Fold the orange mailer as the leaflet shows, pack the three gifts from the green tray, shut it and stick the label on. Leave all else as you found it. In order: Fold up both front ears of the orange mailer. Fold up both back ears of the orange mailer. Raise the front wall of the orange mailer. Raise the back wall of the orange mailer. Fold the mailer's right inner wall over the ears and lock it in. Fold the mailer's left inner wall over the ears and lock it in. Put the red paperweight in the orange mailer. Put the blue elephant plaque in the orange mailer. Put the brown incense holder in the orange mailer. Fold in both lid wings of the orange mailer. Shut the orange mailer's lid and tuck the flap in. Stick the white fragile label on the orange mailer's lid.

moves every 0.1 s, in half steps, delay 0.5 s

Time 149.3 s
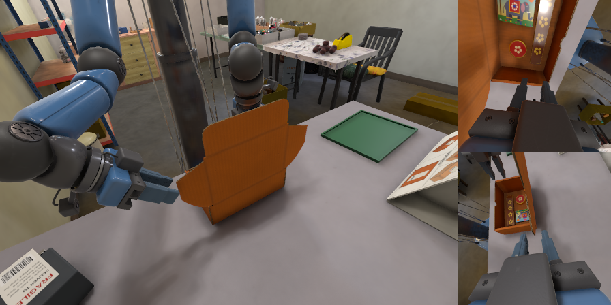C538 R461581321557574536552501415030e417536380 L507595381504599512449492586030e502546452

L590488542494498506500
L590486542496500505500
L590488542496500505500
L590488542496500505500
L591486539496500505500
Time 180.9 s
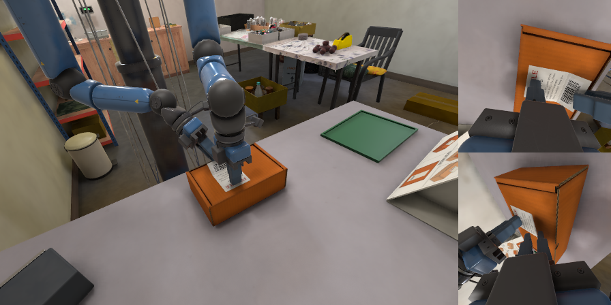C538 R479601368565563457466575557014e365553412 L491607351502600497448503585000e474546430

R436444454500500500540 L474486546
R446454464498500501540 L478508541
R461468474498500501540 L488524523
R481484483500502500540 L497526506
R498498492500502500540 L500520500
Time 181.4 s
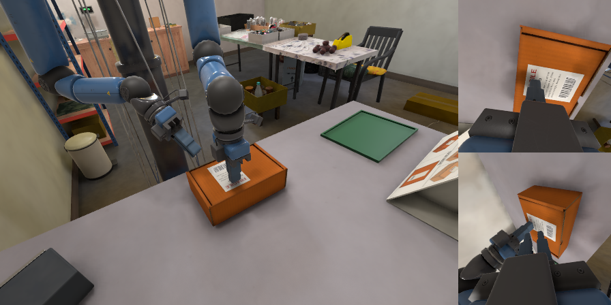C538 R464589361565563458466574557014e354551418 L490605352502600498448503585000e474547431

R502502496500500500535 L500498500
L496482505
L485476523
L474486543
L478506541
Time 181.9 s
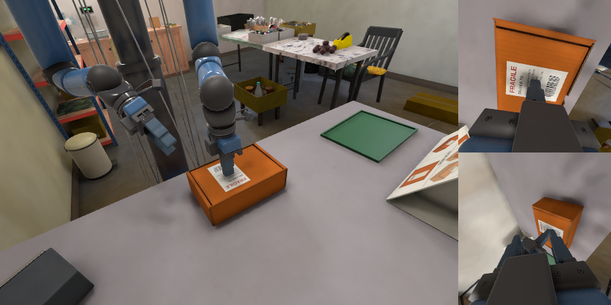C538 R454579354565563458466574557066e352549427 L486607359502600497448503585000e471550439

L488522523
L495526508
L498518501
L501488497
L504464500500500500540
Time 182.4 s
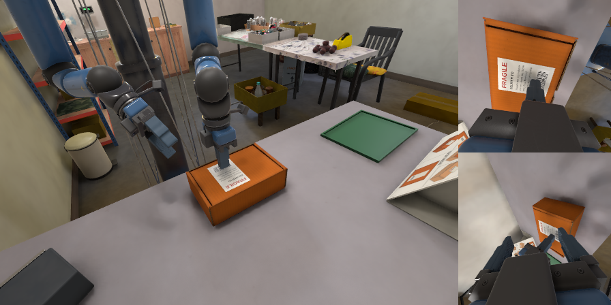C538 R454579354566563458465574557094e352549427 L482604365502600498448503585000e470551445

L526442505496500498540
L552438513492500495540
L573452522490500494540
L587470525489500493540
L594478526488500491540
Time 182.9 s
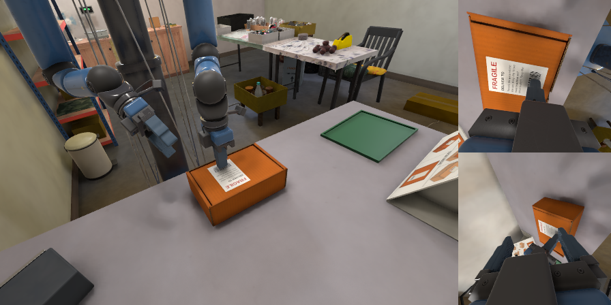C538 R454580354565563458465574557094e352549427 L481606367502600498448503585000e469552448

L592478522488500491540
L572484520491500493529
L552488513494500494500
L526492505
L508498502499500498500
